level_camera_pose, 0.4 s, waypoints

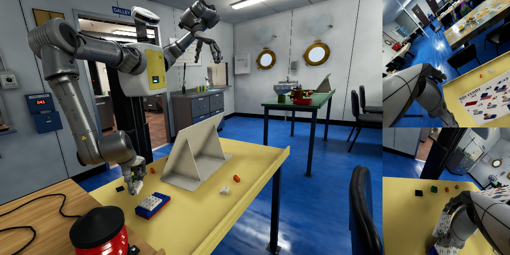R -241 385 636, -2 100 3, 10 -2 99, 57, tips 12 12 134, 26 85 135, 8 85 135, -11 47 60. L 80 -65 1040, -7 99 8, -86 -10 51, 104, tips 9 10 133, 25 -112 135, 6 -113 135, -11 -113 131. Base. Camera 477, -2 27 96, 100 8 0
R440596409498600503510498599057t500500500i500500500m500500500r500500500 L520484510493599508414490551104t500500500i500500500m500500500r500500500 B500500500

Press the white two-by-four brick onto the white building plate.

R450598403500600503545497589043t503544488i498478495m498477493
